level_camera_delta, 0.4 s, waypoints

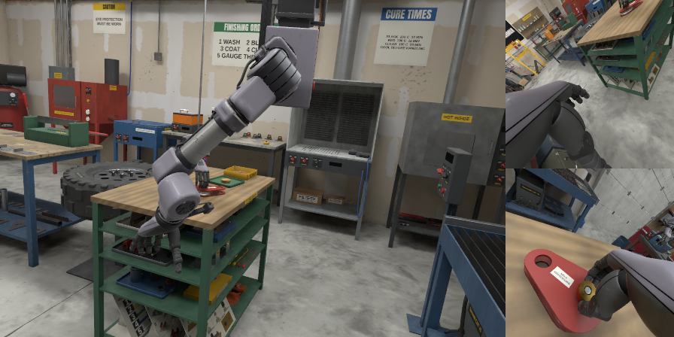R -228 483 1706, 0 100 0, 54 0 -84, 33, tips 15 23 125, 23 72 126, 5 70 126, -13 69 122, -33 70 109. L -184 414 750, 6 100 -1, 67 -4 -74, 96, tips 15 20 118, 27 -113 120, 5 -115 121, -17 -114 117, -41 -110 98. Base. Camera 536, 2 21 98, 100 -9 0

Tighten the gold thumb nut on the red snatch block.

R501501501501588501481t504532489i498480495m500490496r500496500l501497500 L500500500500500500499t501500500i500500500m500500500r500500500l500499499 B500500500
